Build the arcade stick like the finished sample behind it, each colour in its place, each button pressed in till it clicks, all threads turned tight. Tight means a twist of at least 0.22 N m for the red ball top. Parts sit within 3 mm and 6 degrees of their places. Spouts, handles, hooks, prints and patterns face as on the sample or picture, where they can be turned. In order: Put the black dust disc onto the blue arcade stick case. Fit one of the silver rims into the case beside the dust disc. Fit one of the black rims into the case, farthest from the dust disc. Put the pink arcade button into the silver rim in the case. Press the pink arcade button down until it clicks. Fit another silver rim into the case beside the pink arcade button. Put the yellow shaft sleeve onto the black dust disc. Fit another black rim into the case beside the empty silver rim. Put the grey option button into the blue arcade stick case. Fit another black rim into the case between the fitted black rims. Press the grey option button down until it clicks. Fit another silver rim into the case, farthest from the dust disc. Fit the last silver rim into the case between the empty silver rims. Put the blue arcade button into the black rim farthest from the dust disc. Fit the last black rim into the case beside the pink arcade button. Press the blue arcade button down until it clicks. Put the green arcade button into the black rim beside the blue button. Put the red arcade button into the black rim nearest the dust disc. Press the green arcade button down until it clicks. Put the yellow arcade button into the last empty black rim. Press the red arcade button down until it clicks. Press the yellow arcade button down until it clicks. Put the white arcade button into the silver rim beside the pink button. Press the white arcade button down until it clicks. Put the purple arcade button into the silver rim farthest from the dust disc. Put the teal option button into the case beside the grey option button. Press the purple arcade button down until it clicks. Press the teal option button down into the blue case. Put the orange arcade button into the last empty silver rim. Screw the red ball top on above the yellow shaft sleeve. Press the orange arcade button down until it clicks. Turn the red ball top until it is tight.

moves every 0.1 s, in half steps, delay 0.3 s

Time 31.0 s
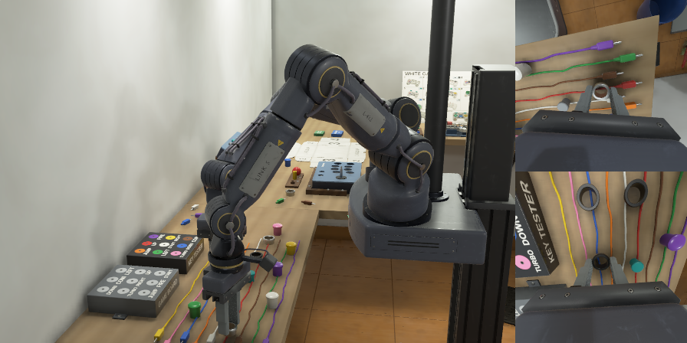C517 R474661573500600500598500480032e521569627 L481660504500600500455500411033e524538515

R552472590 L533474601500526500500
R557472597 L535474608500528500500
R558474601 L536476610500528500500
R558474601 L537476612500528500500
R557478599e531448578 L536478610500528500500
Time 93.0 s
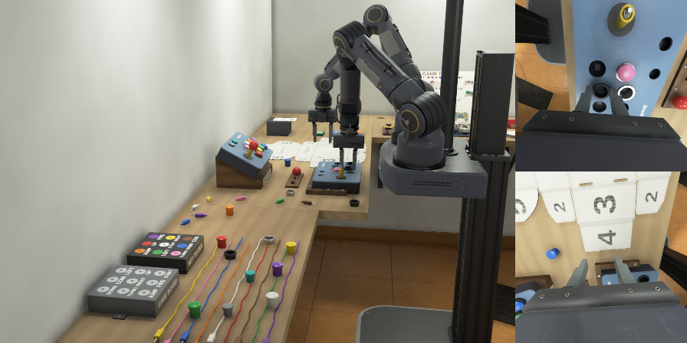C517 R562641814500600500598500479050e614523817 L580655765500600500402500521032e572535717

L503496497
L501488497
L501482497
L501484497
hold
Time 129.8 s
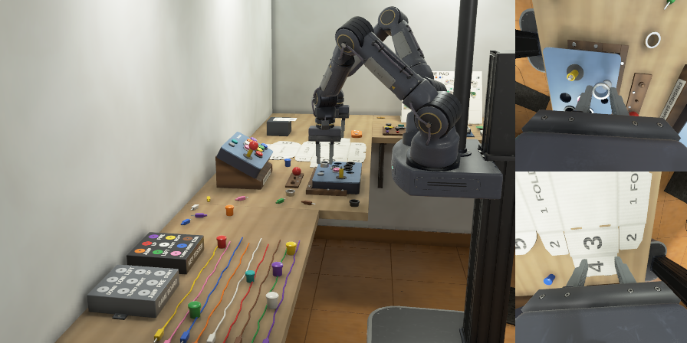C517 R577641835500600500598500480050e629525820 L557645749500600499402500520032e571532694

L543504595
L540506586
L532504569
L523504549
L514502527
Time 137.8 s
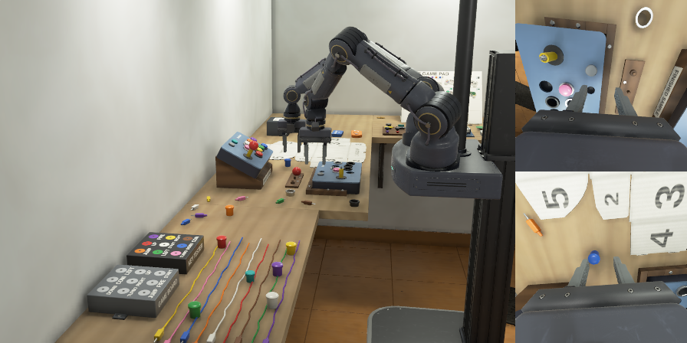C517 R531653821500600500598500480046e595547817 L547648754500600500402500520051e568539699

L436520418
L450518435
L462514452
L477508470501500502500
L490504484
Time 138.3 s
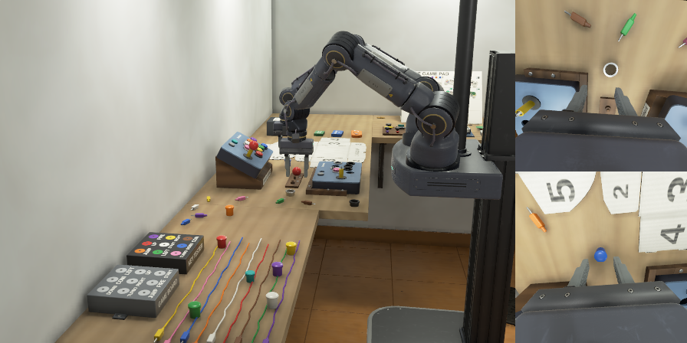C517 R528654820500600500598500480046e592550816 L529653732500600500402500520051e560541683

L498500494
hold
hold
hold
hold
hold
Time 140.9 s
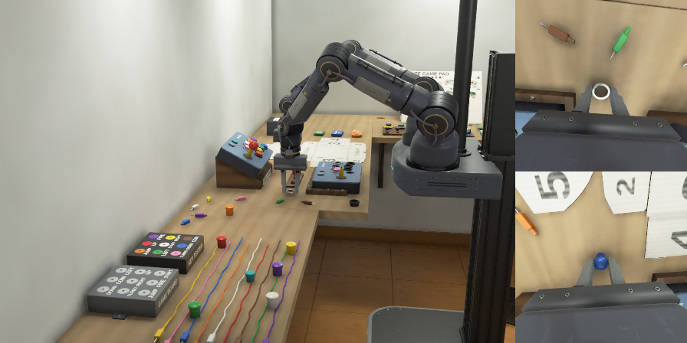C517 R527662820500600500598500480026e590555817 L525664727500600500402500520033e555549682

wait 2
R501484497 L501486497
R504468499 L502472499
R514448497 L508456504
R530438496 L515446512
R557440493 L529448530
R584450492 L549458549
R603458492 L562466563
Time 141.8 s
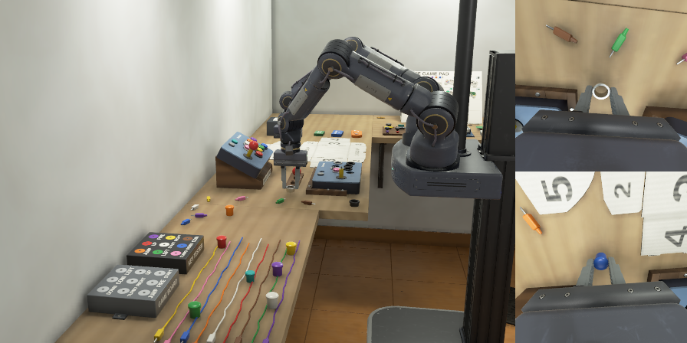C517 R528657820500600500598500480026e592551816 L525660728500600500402500520033e557546681

R609460492 L566466570
R611464491 L570472573
R613468491 L573476576
R612472489 L572486575
R612476489 L572494575
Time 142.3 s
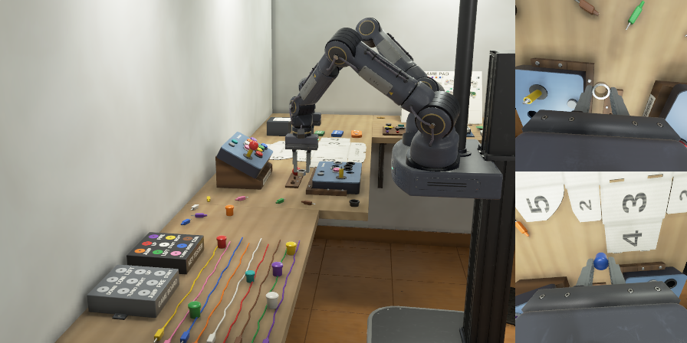C517 R549644819499600500598501480026e609533817 L537649740500600500402500520033e564538688

R611480489 L572498575
R602484490 L570500573
R584488492 L567500572502500499500
R563492493 L563500565
R539496495 L549500551e517514538
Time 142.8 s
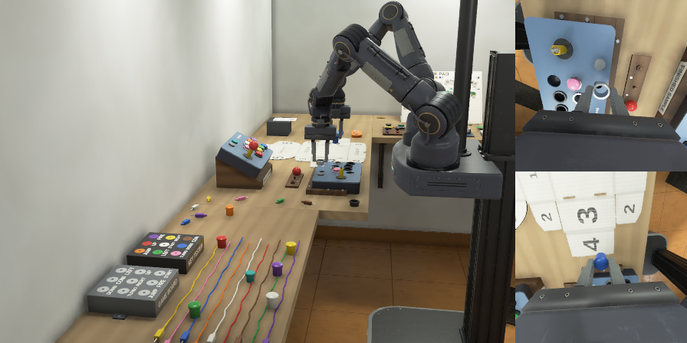C517 R578638816499600500598501480026e630520813 L555646760500600499402500520033e571537702

R520498495 L533500533e511510526
R506498498 L519502519e506508517
L511500509e503504509
Le501504504
hold
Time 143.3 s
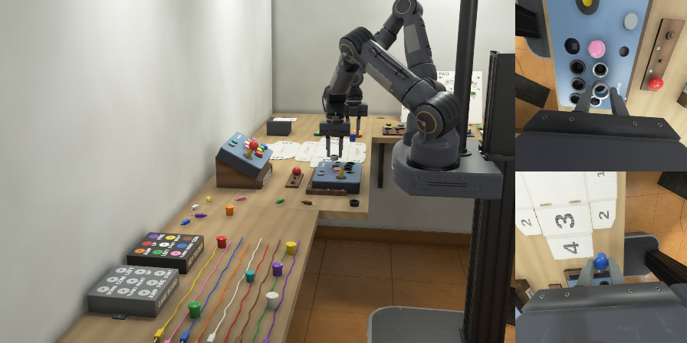C517 R592636815500600500598500480026e639515808 L569646776500600500402500520033e577540714

L501498497
hold
hold
hold
hold
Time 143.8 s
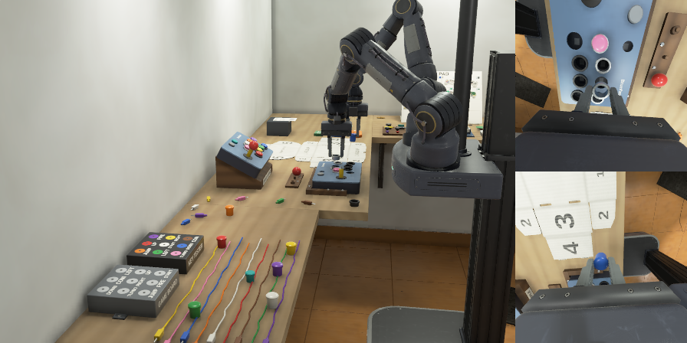C517 R592636815500600500598500480026e639515808 L571646777500600500402500520033e578540715

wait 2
L501506497
L501512497
L501520497
L501520497
L501518497
L501514497
L501512497
L501512497
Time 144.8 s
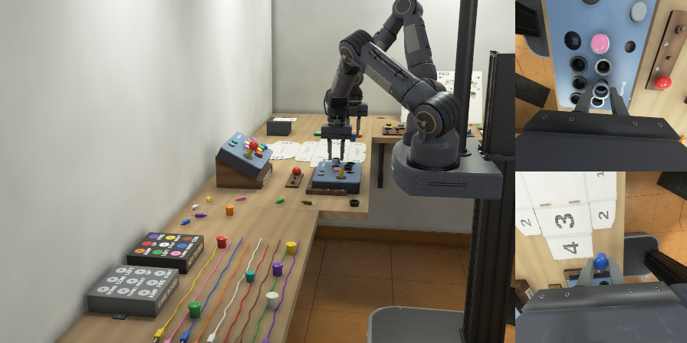C517 R592636815500600500598500480026e639515808 L571650777500600500402500520033e577542716

L501512497
L501512497
L501516497
L501522497
L501520497
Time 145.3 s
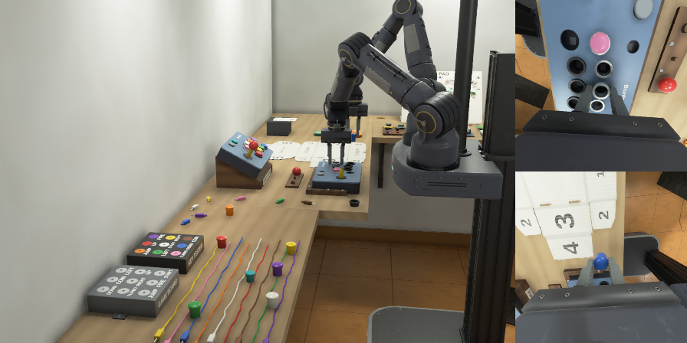C517 R592636815500600500598500480026e639515808 L571654777500600500402500520033e577544717

R501498497
hold
hold
L503510497498500501510
L503510497498500501505
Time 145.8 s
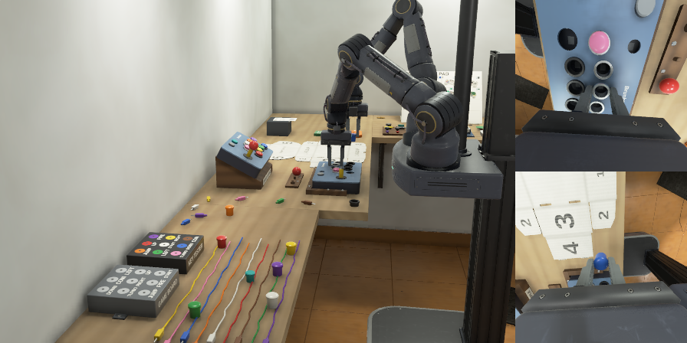C517 R592636815500600500598500480026e639515809 L570655777500600500402500520033e576545718

hold
L501506497
L501502497
L503492497
L503484497
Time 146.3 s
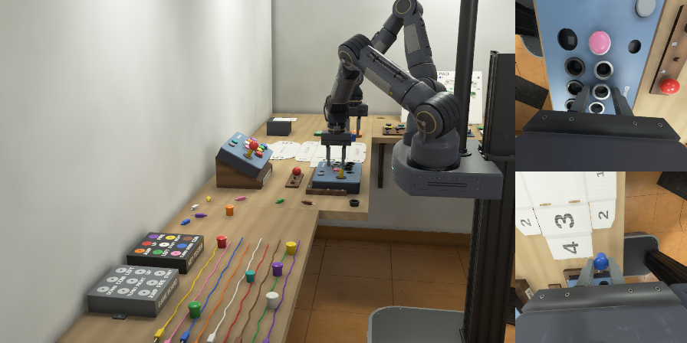C517 R592636815500600500598500480026e639515809 L570656777500600500402500520043e577545719

L501482497
L501488497
L501494497
hold
L501498497500500500478
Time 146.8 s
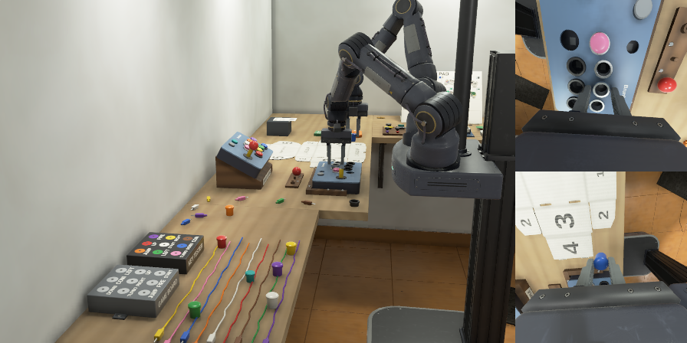C517 R592636815500600500598500480026e639515808 L570653777500600499402500520038e577544718

hold
hold
hold
hold
hold
L501500497
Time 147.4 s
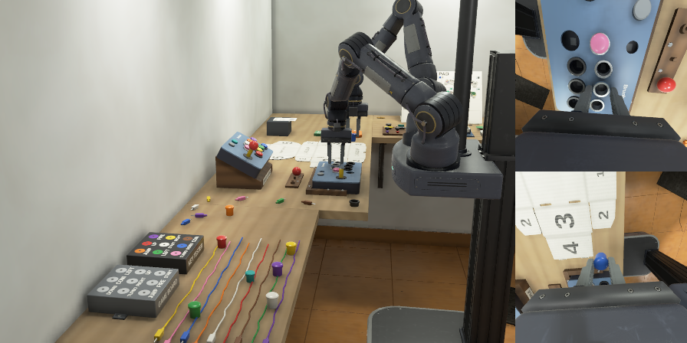C517 R592636815500600500598500480026e639515808 L570653777500600499402500520027e577544717

L501510497
L501522497
L502528499
L502532499
L502532499
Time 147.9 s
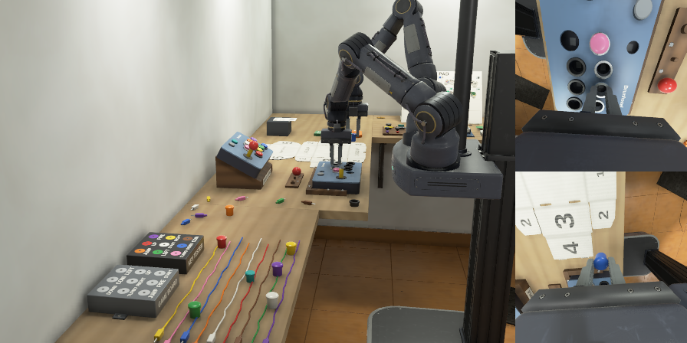C517 R592636815500600500598500480026e639515808 L570654777500600499402500520016e577544718

L501532497500500500500
hold
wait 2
L501520497
R499498498 L501504497
R498498488 L502480493
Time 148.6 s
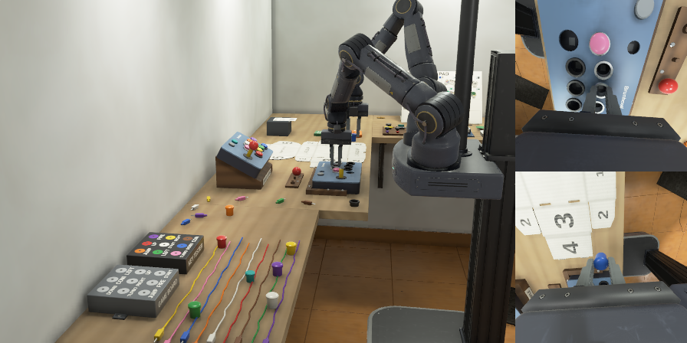C517 R592636815500600500598500480026e639515809 L570655777500600500402500520016e577545718

R497498473 L502456482500500500535
R494500451 L505446454
R489506432 L507456423
R485512419 L508468406
R483516413 L507474398
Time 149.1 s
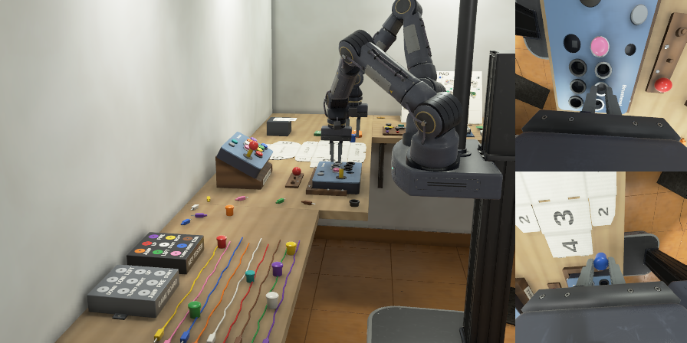C517 R592636812500600500598500480026e639515808 L570649775500600500402500520016e577542716

R485520412 L509474391
R487522424e444514498 L509476391
R491518442 L510484393500500500500
R494514458 L508496389
R498508475 L509514391
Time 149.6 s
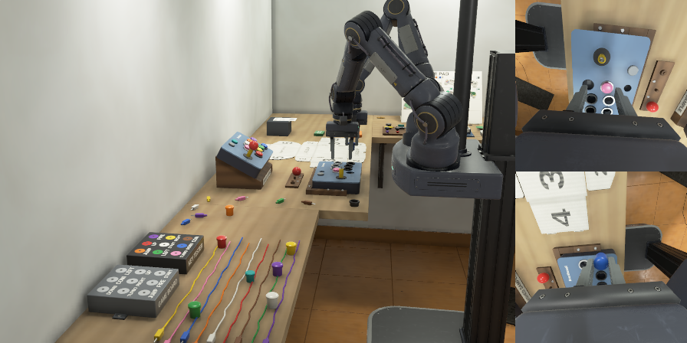C517 R587640791500600500598500480026e629516806 L572642750500600500402500520051e578527698

R500504487 L510528393
L508538396
L507540398
L507540404
L508536413
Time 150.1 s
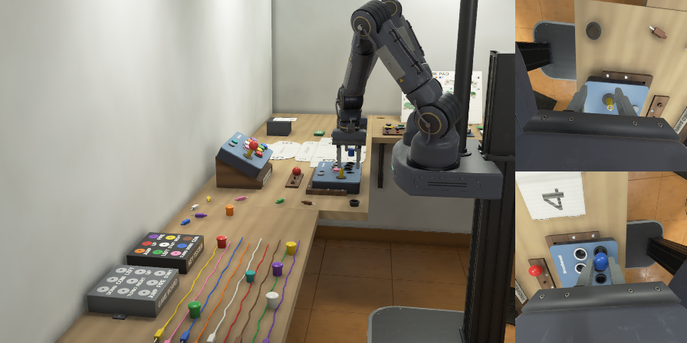C517 R586643784500600500598500480026e621518805 L574644722500600500402500520051e581520681

L508530430
L507522447
L504512469
L501504485
hold
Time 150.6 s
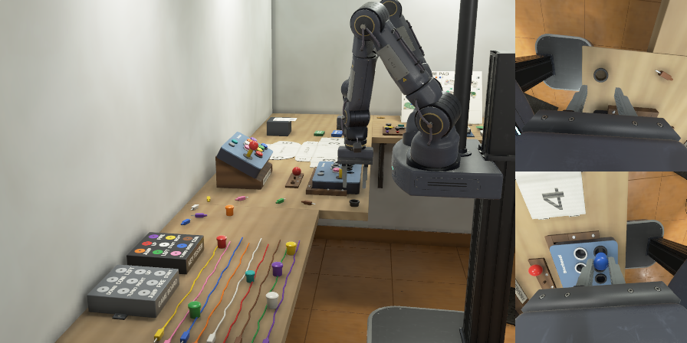C517 R586643784500600500598500480026e621518805 L576654700500600500402500520051e579520676

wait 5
L502500499
hold
R500502500 L502506499
R499508498 L500518500
R499516498 L498530501
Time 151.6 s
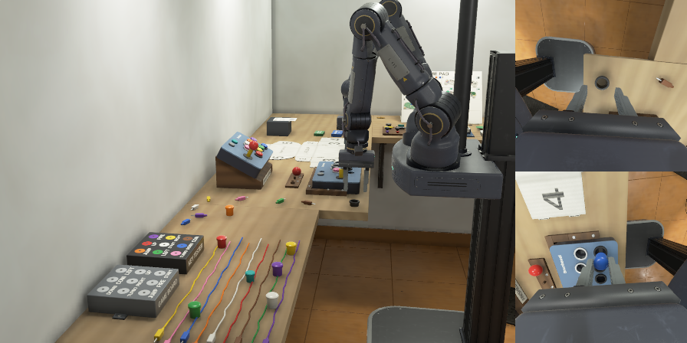C517 R586643784500600500598500480026e621518805 L576655697500600500402500520051e578520677

R501520497 L498542501
R502520499 L500542500
R502518499 L501530497
R502514499 L501512497501500502460
R501512497 L501502497501500502460
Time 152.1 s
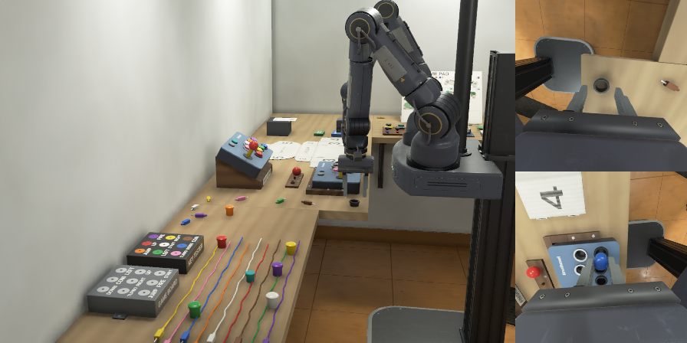C517 R585646783500600500598500480026e618519805 L575660697500600500402500520051e576524686

R501512497 L502500499500500500460
R502512499
R502514499 L502500499500500500460
R502516499 L501500497500500500466
R502514499
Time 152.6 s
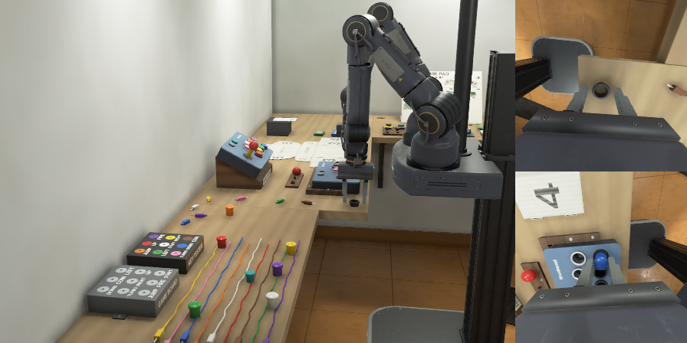C517 R585650783500600500598500480026e613522805 L575664697500600500402500520049e576528695

R501514497
R501510497 L502500499
R502506499
hold
hold
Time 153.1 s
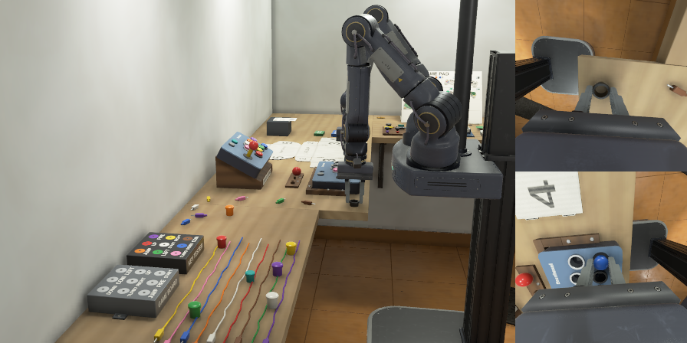C517 R585654783500600500598500480026e609524804 L575665697500600500402500520032e576528694

R502502499500500500510
R502502499500500500508
hold
hold
hold
hold
